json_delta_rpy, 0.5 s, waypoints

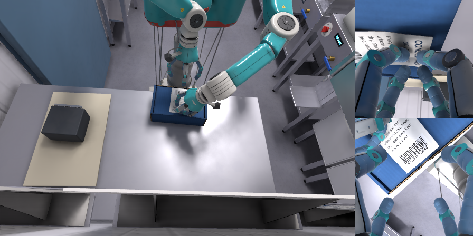R 394 -70 1057, 25 -3 -97, -96 15 -26, 79, tips 0 -46 123, 47 0 123, 0 47 123, -47 0 123. L 495 -88 988, -15 -49 -86, 77 49 -41, 14, tips 0 13 122, 16 0 123, 0 -14 123, -14 0 123. Base. Camera 863 -187 1649, -44 11 -89, 9 99 8

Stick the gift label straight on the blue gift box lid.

{"right": {"position": {"x": -23.3, "y": -72.5, "z": 23.3}, "rotation": {"roll": 3.1, "pitch": 3.7, "yaw": -4.5}, "thumb": {"thumb_x": 0.0, "thumb_y": 0.0, "thumb_z": 0.2}, "index": {"index_x": -0.3, "index_y": 0.0, "index_z": 0.0}, "middle": {"middle_x": 0.0, "middle_y": -0.1, "middle_z": 0.1}, "ring": {"ring_x": 0.4, "ring_y": 0.0, "ring_z": 0.0}}, "left": {"position": {"x": -1.1, "y": 2.8, "z": 3.5}, "rotation": {"roll": 0.5, "pitch": 0.3, "yaw": 0.0}, "grip": 0.29, "thumb": {"thumb_x": 0.0, "thumb_y": 22.3, "thumb_z": 7.3}, "index": {"index_x": 9.9, "index_y": 0.0, "index_z": 4.1}, "middle": {"middle_x": 0.0, "middle_y": -0.3, "middle_z": 0.1}, "ring": {"ring_x": -1.0, "ring_y": 0.0, "ring_z": 0.4}}}
